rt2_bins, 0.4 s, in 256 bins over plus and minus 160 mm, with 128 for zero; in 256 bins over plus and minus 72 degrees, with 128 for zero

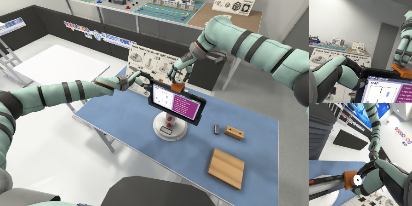R 516 -18 343, 1 0 -100, -30 95 0, 30, tips 12 18 104, 18 61 106, 3 61 105. L 539 100 286, 5 -87 -48, -98 4 -17, 10, tips 12 -27 104, 17 -51 105, 3 -49 105. Base. Camera 89 13 730, 61 10 -79, 16 -99 -1

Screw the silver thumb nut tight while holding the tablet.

0 128 128 128 129 128 140 231 128 132 128 128 124 128 128 124 128 128 128 128 128 128 128 255 128 128 128 128 128 128 128 128 128 128 128 128
